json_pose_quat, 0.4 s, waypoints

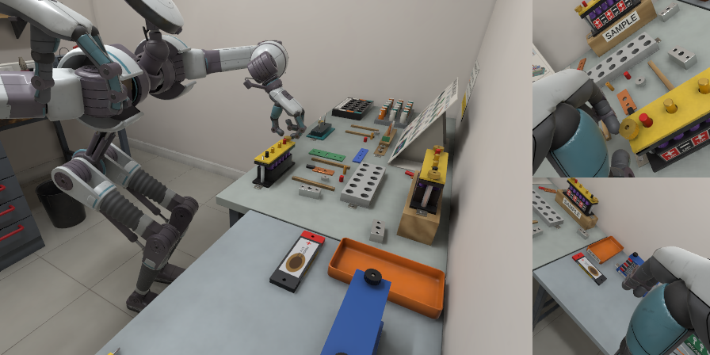R 340 -542 1162, 1 0 -100, 100 1 1, 119, tips 21 -14 152, 30 130 154, 6 130 155. L 613 45 893, 1 0 -100, -95 31 -1, 13, tips 24 -35 133, 26 -81 135, 9 -55 93. Base. Camera 733 -971 1296, -16 86 -49, 98 20 2
{"right": {"position": [0.340, -0.542, 1.162], "rotation": [0.003, 0.703, 0.711, 0.004], "gripper": 0.119, "thumb": [0.021, -0.014, 0.152], "index": [0.030, 0.130, 0.154], "middle": [0.006, 0.130, 0.155]}, "left": {"position": [0.613, 0.045, 0.893], "rotation": [0.002, -0.589, 0.808, -0.002], "gripper": 0.013, "thumb": [0.024, -0.035, 0.133], "index": [0.026, -0.081, 0.135], "middle": [0.009, -0.055, 0.093]}, "base": [0.000, 0.000, 0.000]}

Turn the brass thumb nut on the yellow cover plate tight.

{"left": {"position": [0.612, 0.008, 0.892], "rotation": [0.002, -0.589, 0.808, -0.001], "gripper": 0.012, "thumb": [0.024, -0.035, 0.132], "index": [0.026, -0.080, 0.135]}}
